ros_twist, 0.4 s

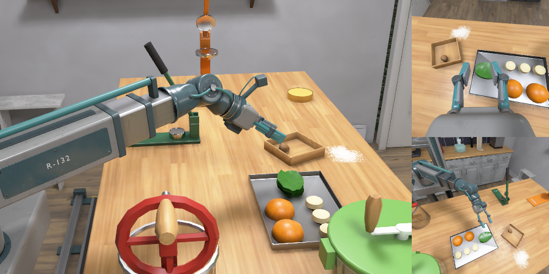R 688 357 162, 79 17 -58, 21 -98 -1, 44. Camera 439 -736 689, 6 90 -44, 100 -8 -1

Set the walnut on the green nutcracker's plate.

twist: {linear: {x: 0.027, y: 0.267, z: -0.049}, angular: {x: -0.03, y: 0.07, z: 0.19}}
gripper: {position: 0.044}
